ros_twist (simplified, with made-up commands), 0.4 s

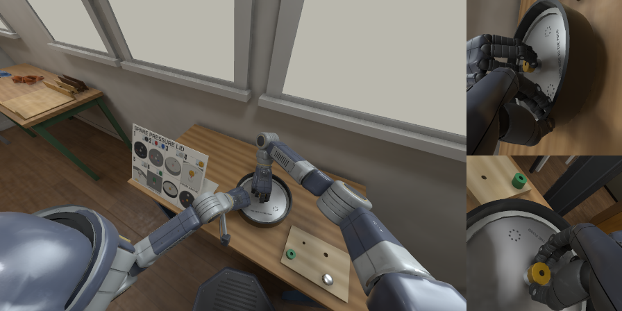R 454 -34 947, 0 0 -100, -100 -9 0, 26, tips 15 26 125, 25 66 126, 6 66 126, -10 40 66, -21 39 60. L 392 67 943, 36 21 -91, -50 87 0, 0, tips 15 -40 124, 23 -55 125, 7 -53 125, -10 -43 56, -22 -42 51. Base. Camera 110 19 1556, 65 15 -74, 23 -97 0

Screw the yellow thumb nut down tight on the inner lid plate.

right_twist: {linear: {x: 0.002, y: 0.000, z: 0.000}, angular: {x: 0.00, y: 0.00, z: -0.68}}
right_gripper: {position: 0.009}
right_thumb: {thumb_x: 0.004, thumb_y: 0.031, thumb_z: -0.013}
right_index: {index_x: -0.003, index_y: -0.007, index_z: -0.007}
right_middle: {middle_x: -0.002, middle_y: -0.007, middle_z: -0.009}
right_ring: {ring_x: 0.000, ring_y: 0.000, ring_z: -0.007}
right_little: {little_x: 0.002, little_y: 0.000, little_z: -0.008}
left_twist: {linear: {x: 0.000, y: -0.001, z: 0.000}, angular: {x: 0.00, y: 0.00, z: 0.00}}
left_gripper: {position: 0.000}
left_thumb: {thumb_x: 0.000, thumb_y: 0.000, thumb_z: 0.000}
left_index: {index_x: 0.000, index_y: 0.000, index_z: 0.000}
left_middle: {middle_x: 0.000, middle_y: 0.000, middle_z: 0.000}
left_ring: {ring_x: 0.000, ring_y: 0.000, ring_z: 0.000}
left_little: {little_x: 0.000, little_y: 0.000, little_z: 0.000}
cmd_vel: {linear: {x: 0.000, y: 0.000}, angular: {z: 0.000}}
